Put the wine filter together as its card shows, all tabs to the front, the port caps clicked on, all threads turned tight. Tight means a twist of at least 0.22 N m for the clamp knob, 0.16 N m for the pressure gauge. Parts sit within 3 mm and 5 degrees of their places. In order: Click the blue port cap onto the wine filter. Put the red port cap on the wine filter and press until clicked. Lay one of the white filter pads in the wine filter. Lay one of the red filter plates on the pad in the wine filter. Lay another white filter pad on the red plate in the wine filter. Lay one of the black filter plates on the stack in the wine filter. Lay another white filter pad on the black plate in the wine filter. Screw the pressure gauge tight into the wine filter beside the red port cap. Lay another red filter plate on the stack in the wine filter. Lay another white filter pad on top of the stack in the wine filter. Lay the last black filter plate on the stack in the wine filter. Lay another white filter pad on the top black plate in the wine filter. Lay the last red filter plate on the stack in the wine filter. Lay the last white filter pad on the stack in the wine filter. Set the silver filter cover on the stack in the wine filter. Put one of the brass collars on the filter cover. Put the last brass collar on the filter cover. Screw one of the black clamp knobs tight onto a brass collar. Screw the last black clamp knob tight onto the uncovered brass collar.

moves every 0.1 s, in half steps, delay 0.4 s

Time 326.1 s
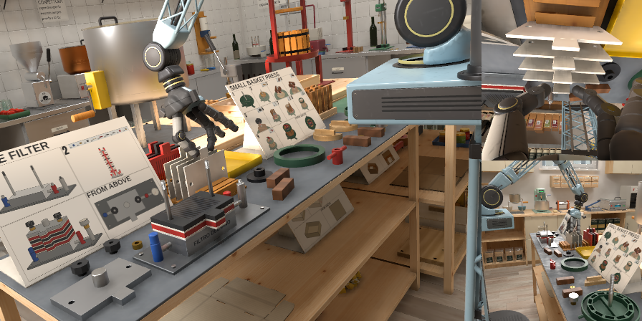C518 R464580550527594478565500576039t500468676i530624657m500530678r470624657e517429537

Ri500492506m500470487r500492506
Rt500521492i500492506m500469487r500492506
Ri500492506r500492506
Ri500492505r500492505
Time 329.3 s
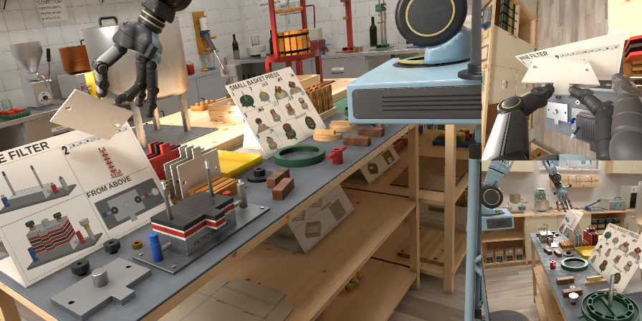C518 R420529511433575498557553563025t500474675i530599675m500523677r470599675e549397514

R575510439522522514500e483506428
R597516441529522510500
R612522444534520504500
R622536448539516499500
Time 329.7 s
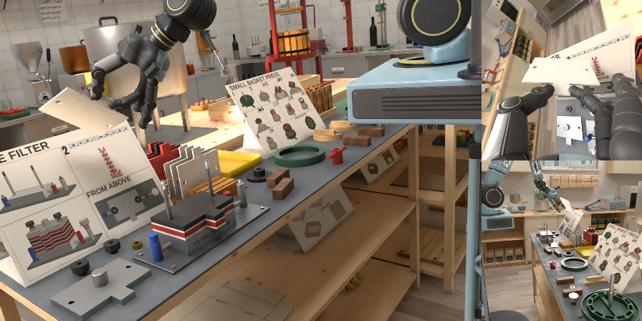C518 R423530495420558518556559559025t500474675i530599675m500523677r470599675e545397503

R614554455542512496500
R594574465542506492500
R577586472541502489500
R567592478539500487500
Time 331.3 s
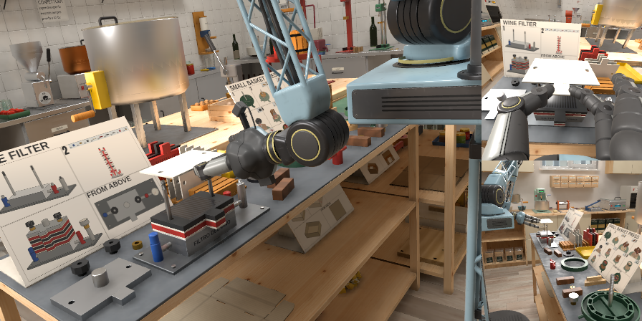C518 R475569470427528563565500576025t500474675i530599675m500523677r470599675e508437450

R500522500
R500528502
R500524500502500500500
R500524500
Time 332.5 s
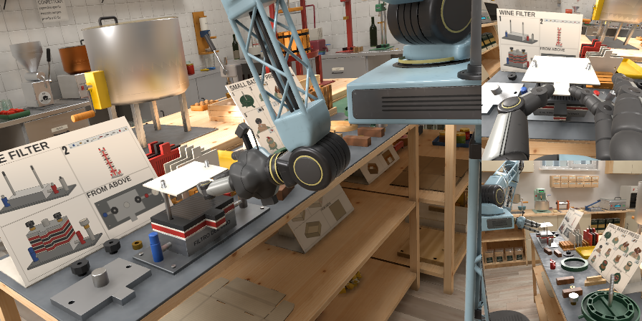C518 R475579470427528563566500576025t500474675i530599675m500523677r470599675e502448446

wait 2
R500520500
R500542500
R500560500
R500562500
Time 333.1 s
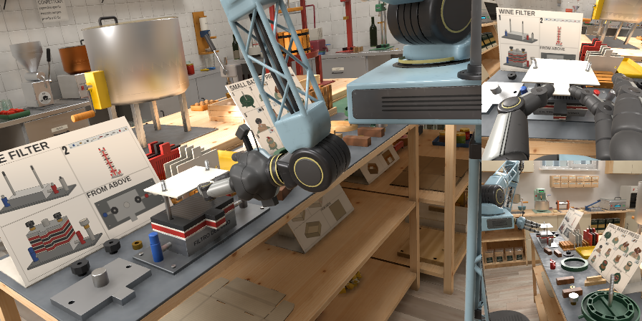C518 R475580470427528563565500576025t500474675i530599675m500523677r470599675e502449446

R500552500
R500536500
R502516500
hold
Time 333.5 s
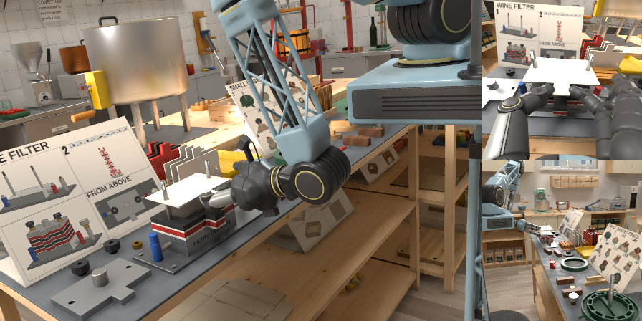C518 R475587470428528563566499575025t500474675i530599675m500523677r470599675e499456444

hold
hold
R500500500t500511497m500484495
Rt500499500m500499500
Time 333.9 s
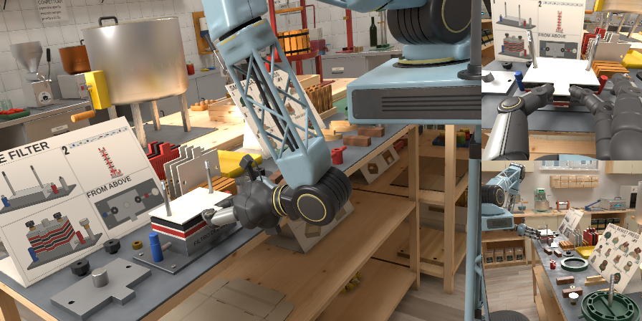C518 R475595470428527563566500575025t500474675i530599675m500523677r470599675e496465441

R502500498m500501500
hold
R504500499t500500499
R504496499t500499500m500500499
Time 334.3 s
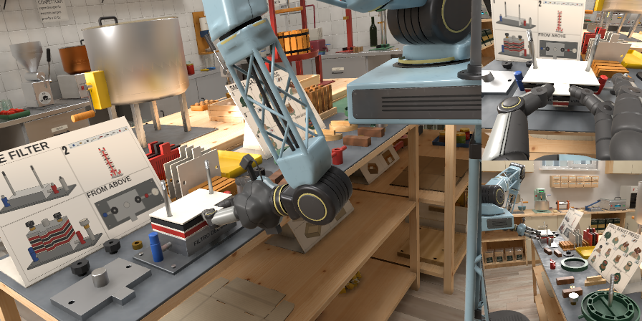C518 R475595470427528563565500576026t500474675i530599675m500523677r470599675e496465442

R507478495t500495500i500502499m500505500r500502499
R507456495500500498500t500490500i500513492m500510500r500513492
R498432510501500496500t500487500i500519488m500513500r500519488
R484416530501498494500t500487500i500518487m500513500r500518487
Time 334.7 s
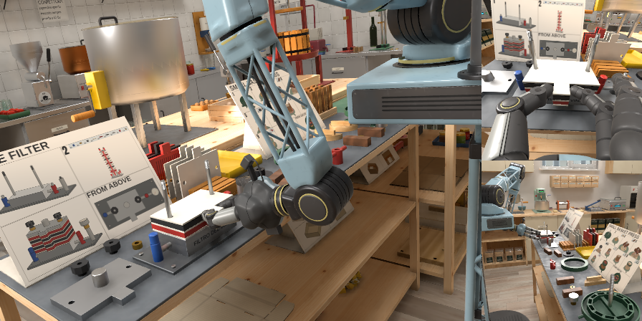C518 R476595470427528563566500576030t500472675i530599675m500525678r470599675e496465441

R470406549503496493500t500488500i500512491m500512500r500511491
R463402558506496491500t500491501i500508493m500509501r500505496
R459406566506496489500i500505495r500504497
R458410569507496487500t500497500i500503497
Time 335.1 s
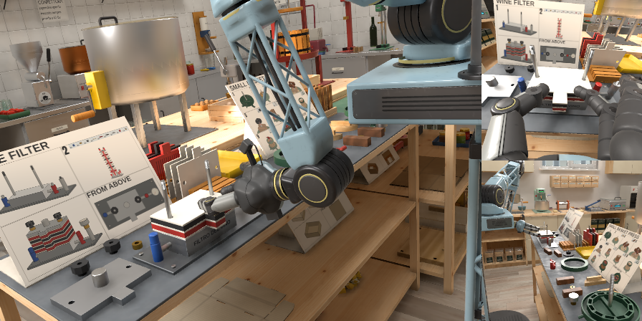C518 R476585471428529563565498576050t500462675i530613667m500535677r470614666e499456443

R458416582507494483500m500501500r500505496
R455424597510492480500i500502499r500505495
R454438613513490474500
R454456626514490470500r500504496
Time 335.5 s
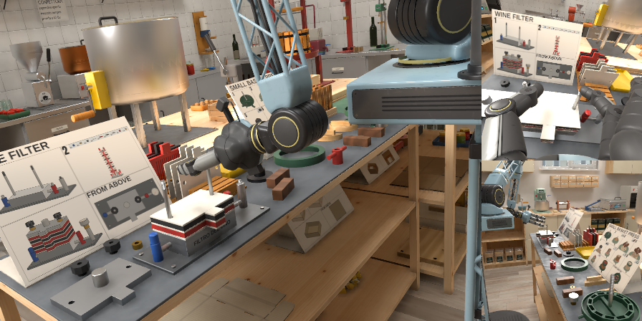C518 R470568481428531562563492577069t500453676i530622659m500545678r470619662e508433459

R459472629515488466500r500503497
R465482632515488464500r500503497
R472488635515486464500
R480492637517486465500r500503497
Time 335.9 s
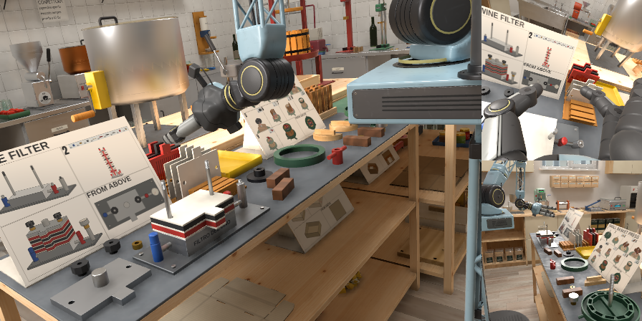C518 R461553500430538561557477579071t500452676i530625656m500546678r470621661e522413477

R490494639517484465500r500503497e528484548
R500494638515482466500r500503497e526486546
R510494638515482466500r500503497e526486548
R523496639515482466500
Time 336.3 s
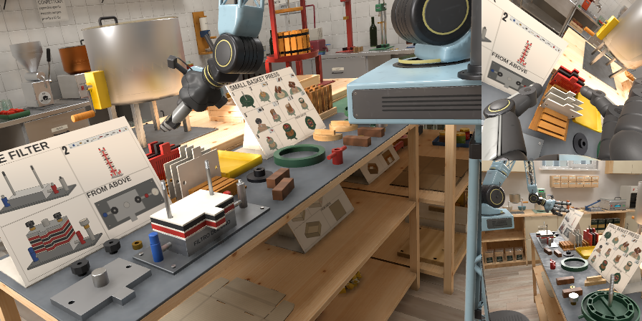C518 R453548531436549559539454580071t500451676i530625657m500546678r470619662e531405492

R529496636515482466500
R538496633514480468500
R546496631512478468500
R555498629512478468500
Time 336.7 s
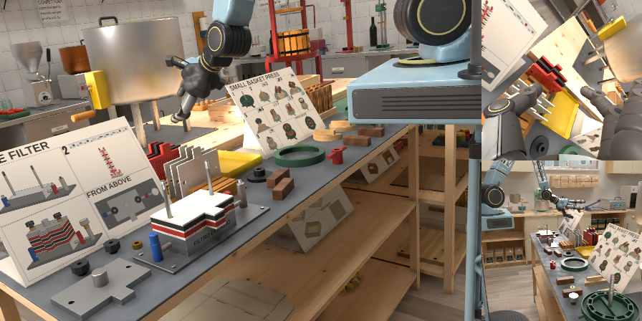C518 R454548559442557558515438577071t500451676i530625657m500546678r470616664e537402502

R564498622510480467500r500506495
R574500616510480469500
R579498611510480471500
R584500604508480471500r500505496
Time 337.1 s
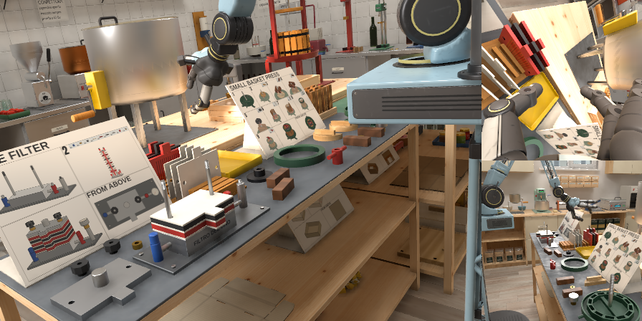C518 R461547583447564556492431572071t500451676i530625657m500546678r470616665e541401513

R582500593505480472500r500505496
R580500582504482476500r500505496
R577498576504484478500r500504496
R575500565504484480500
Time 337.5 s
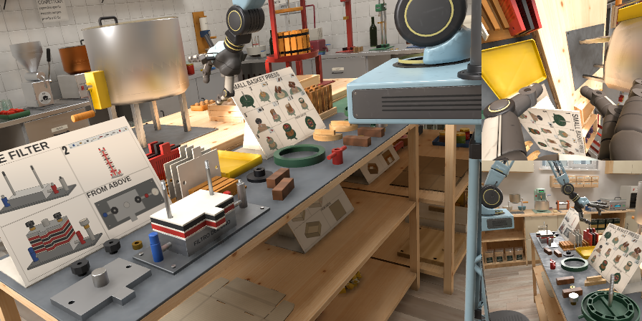C518 R475547607454571553465430563071t500451676i530625657m500546678r470618663e548400524

R571500556503486482500
R570500552501486482500
R566500547501488484500
R566500541501488486500
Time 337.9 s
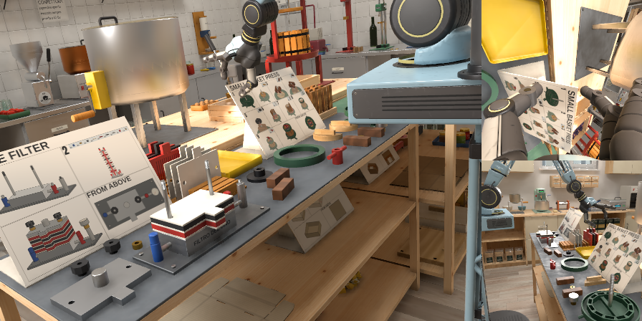C518 R492548625461577550445437555071t500451676i530625657m500546678r470623659e557399535

R564502537501488486500
R565502535501488486500
R563502532499490485500
R565500531498490487500
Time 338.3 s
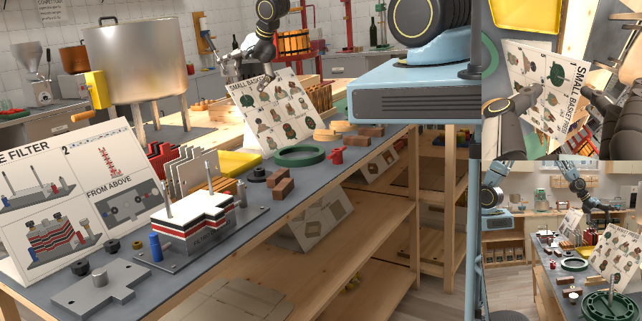C518 R509548637466581548431444546072t500451676i530625657m500546678r470624657e568399544

R566500529498488487500
R568502527498488487500e559504523
R578504529497488485500e555506521
R595504534497484483500e557506519
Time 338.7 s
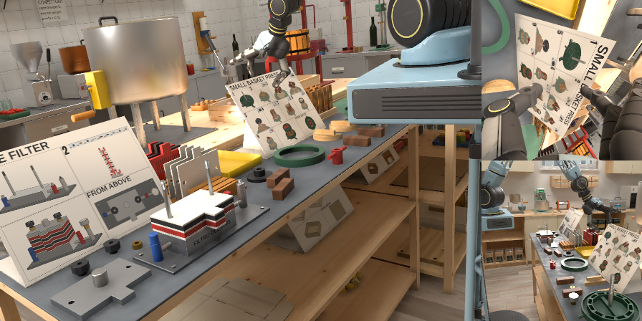C518 R522548644471585545422452541072t500451676i530625657m500546678r470624657e579400550

R611506537495482481500e557506519
R621512537494482480500e561510524
R622518533492480480500e566516527
R626526532492480480500e571522532
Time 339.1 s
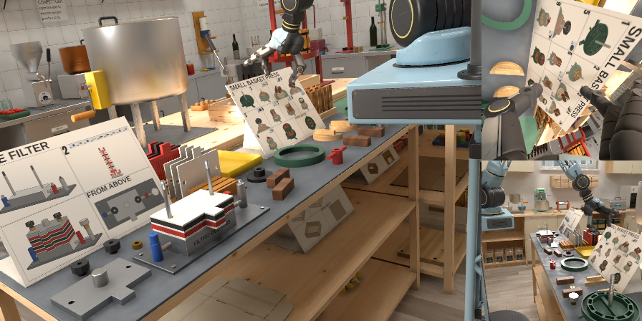C518 R537549649476588541414461534072t500451676i530625657m500546678r470624657e591400555

R629536527489480482500e571528536
R628546520487480483500e570534538
R626556512485480485500e567540541
R621564507483482484500e567546543
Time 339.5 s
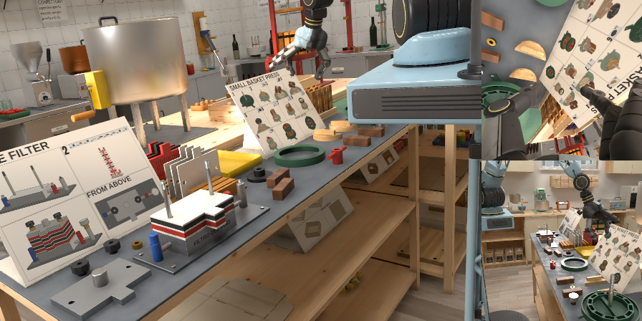C518 R562552656483592534406475522072t500451676i530625657m500546678r470624657e604403560

R618570502482484486500e565550545
R615576497482484488500
R613576495480484490500
R609576492480484490500
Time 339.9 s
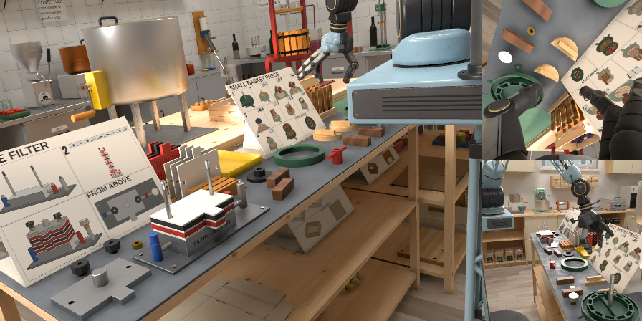C518 R585560659489596525402486511072t500451676i530625657m500546678r470624657e619409567

R599576492481486490500
R574574494487490491500
R547566497491494494500
R520550500
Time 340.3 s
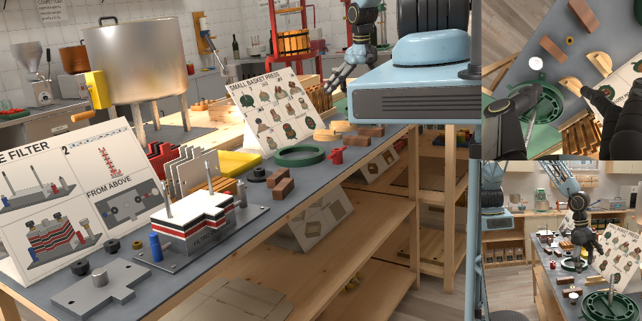C518 R609575659495599511400495500072t500451676i530625657m500546678r470624657e633421577

R506534499
R500516500
hold
hold
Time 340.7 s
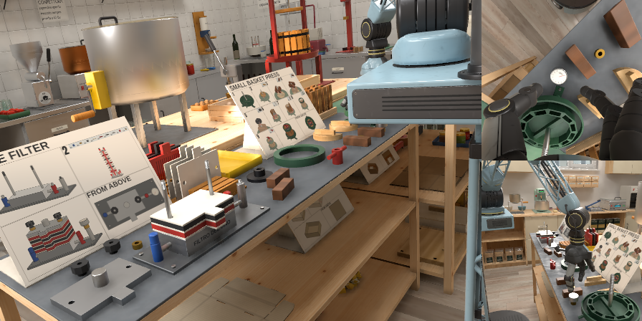C518 R627592657499600499400499493072t500451676i530625657m500546678r470624657e640433584

hold
hold
hold
hold
R498500500
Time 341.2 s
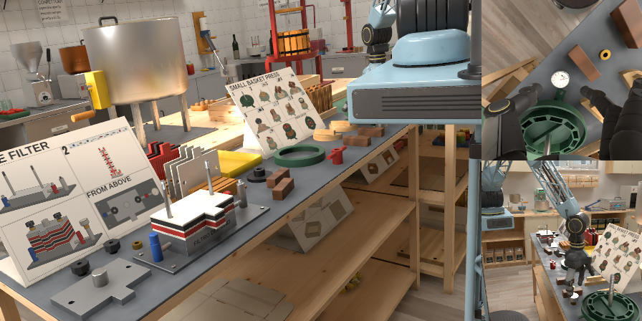C518 R627595657500600499400500493072t500451676i530625657m500546678r470624657e640436587

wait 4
R500500500
hold
hold
R503514496t500503500m500496500
R505528493500498498500t500507500m500493500
R505542493t500510500m500490500
R503544494t500512500m500489500
R501538496502500500500t500512500m500488500
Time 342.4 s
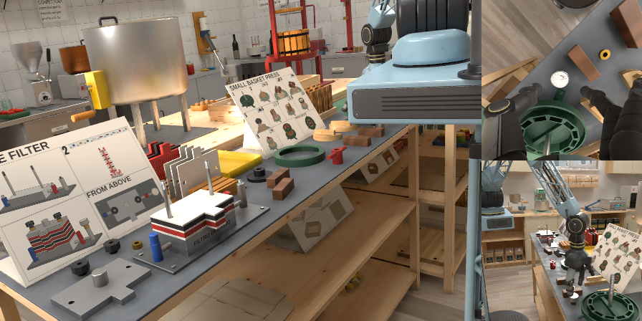C518 R627595657500600499400500493072t500451676i530625657m500546678r470624657e640436587

R500524498t500501500m500498500
R500512498t500506499i500498501m500490498r500497502
Rt500501500i500499500m500498500r500501500
R500500500t500505500i500501499m500496500
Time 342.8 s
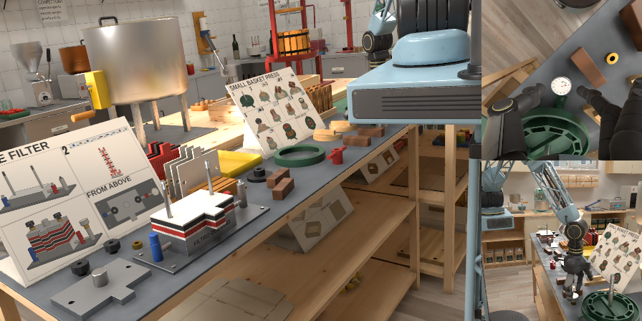C518 R628603656501600499400501492054t500460676i530625657m500537678r470624657e640440590

Rt500503499i500501499m500496499r500501499
Rt500511497i500497503m500482494r500495505
Rt500518495i500493506m500471489r500493506
Rt500519494i500492506m500470488r500493506
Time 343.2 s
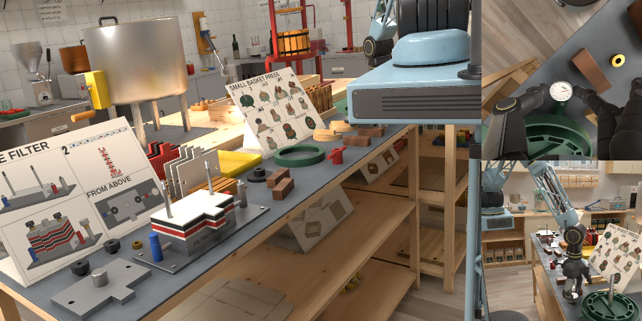C518 R628606656501600500400501492041t500465676i530623658m500529678r470623658e640442591

Rt500519494i500492506m500471489r500490508
Ri500492506m500473490r500493505
Rt500517495i500492505m500474491r500495503
Ri500492505m500475491
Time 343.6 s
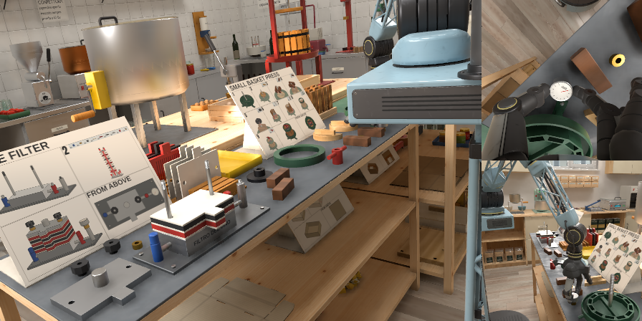C518 R628606656501600500400501492037t500467675i530621660m500528677r470622659e640442591

Rt500516495i500492505r500501499
R500496500t500516496i500492505m500476492
R498478500i500492505
R496454497t500515496i500491504r500505497
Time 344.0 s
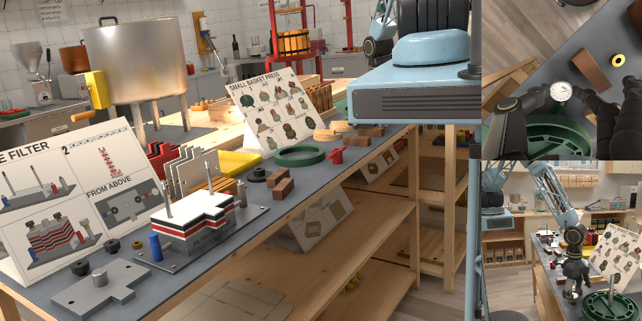C518 R628606656501600500400501492037t500468675i530612667m500528677r470607671e640442591

R484430489
R468420476i500495502m500477492r500504497
R434440451500498500500t500514496m500478493
R405466431498494500500
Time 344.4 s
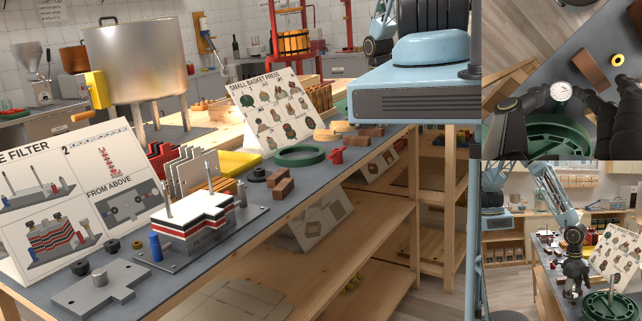C518 R628606656501600500400501492037t500468675i530603672m500528677r470603673e640441591

R387484420498494500500r500497502
R385486419498494500500r500495503e430460481
R387488418500494500500e430464481
R387488418t500513496r500498501e426466480
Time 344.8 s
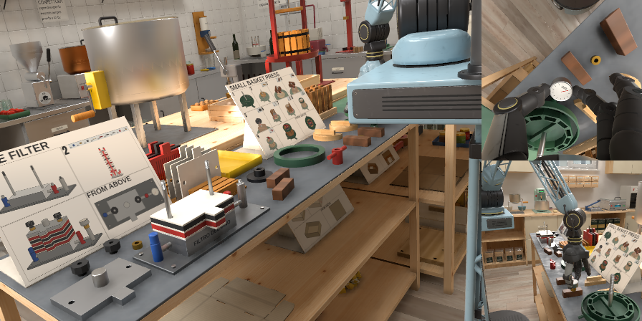C518 R621591651500600501400501491037t500468675i530595676m500528677r470607671e635429583

R387488418498496500500m500479493r500498501e423466479
R390488416498494502500e421470477
R392488412498494502500e422472473
R395488411500494500500e422474469
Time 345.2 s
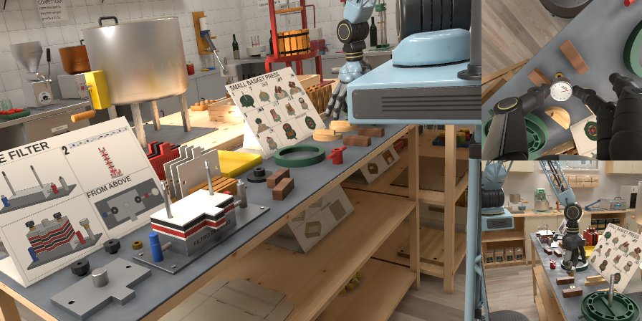C518 R598588635501600501401501487037t500468675i530595676m500528678r470603673e620420579

R393488408500494500500e421476467
R395488409498494500500e422478463
R397488407498494502500
R402488404
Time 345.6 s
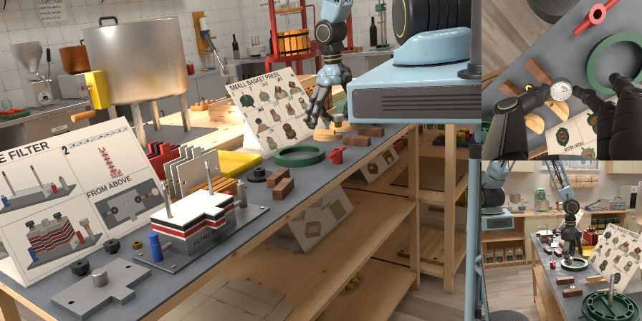C518 R575586618501600501401501484037t500468675i530595676m500528678r470601674e603413574

R405488401500496500500
R405488401500494500500
R403488398498494500500
R408486397498494502500
